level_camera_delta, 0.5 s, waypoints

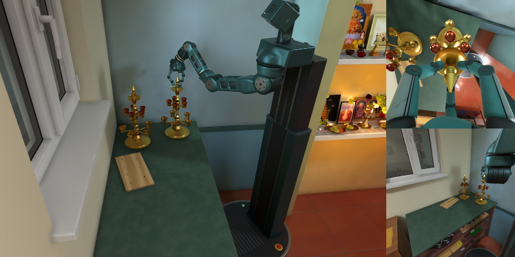R -77 655 1625, 0 100 0, 99 0 -14, 32, tips 0 -25 153, 21 12 152, -21 12 153. Base. Camera 1019, 2 51 86, 100 -3 0

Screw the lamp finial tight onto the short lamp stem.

R500500500499406501488t500504500i494497500m507496500 B500500500
